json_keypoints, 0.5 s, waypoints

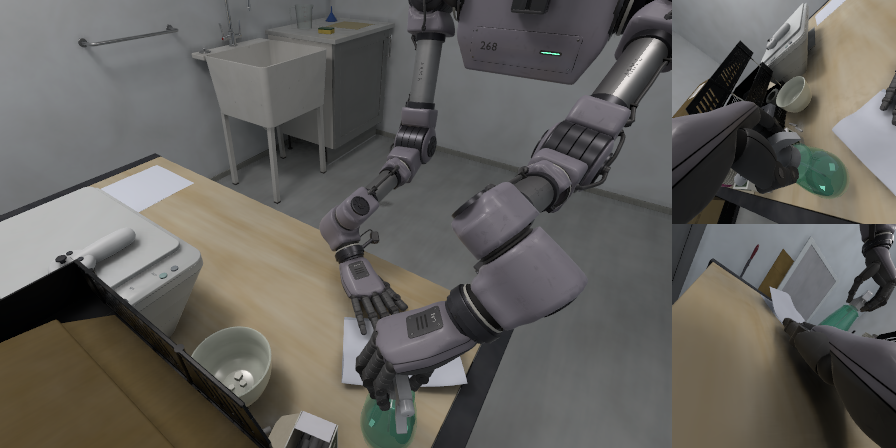R 512 -59 703, 19 30 -93, 48 80 36, 30, tips 55 104 74, 30 143 97, 5 154 102, -20 144 97, -44 123 85. L 716 83 899, 17 2 -99, -50 87 -7, 30, tips 15 -25 124, 22 -69 126, 5 -70 126, -12 -63 121, -32 -64 110. Base. Camera 966 171 1347, -64 -47 -61, -59 81 -1
{"right": {"points": [488.2, -95.8, 814.4, 499.7, -79.2, 693.6, 523.5, -39.5, 711.5], "thumb": [55.5, 103.8, 74.1], "index": [30.3, 143.1, 97.0], "middle": [5.0, 153.8, 101.7], "ring": [-20.1, 144.4, 97.0], "little": [-44.5, 122.9, 84.7]}, "left": {"points": [695.5, 80.7, 1016.9, 703.7, 104.2, 896.9, 728.3, 61.3, 900.4], "thumb": [14.8, -24.7, 124.3], "index": [22.4, -68.9, 125.7], "middle": [5.0, -69.6, 125.6], "ring": [-12.2, -63.1, 121.5], "little": [-31.6, -63.8, 109.6]}, "base": [0.0, 0.0, 0.000]}

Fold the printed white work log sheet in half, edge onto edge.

{"right": {"points": [488.0, -93.6, 809.6, 499.9, -74.5, 690.5, 516.8, -46.5, 701.6], "thumb": [55.3, 103.8, 74.2], "index": [30.3, 142.0, 98.2], "middle": [5.0, 139.4, 115.6], "ring": [-20.2, 144.4, 96.9], "little": [-44.3, 124.0, 83.9]}, "left": {"points": [695.3, 80.8, 1036.3, 707.1, 98.0, 916.9, 724.4, 67.9, 919.3], "thumb": [16.8, -36.6, 121.3], "index": [21.4, -60.8, 123.7], "middle": [5.0, -64.3, 124.2], "ring": [-12.7, -63.8, 121.5], "little": [-31.6, -64.5, 109.6]}}
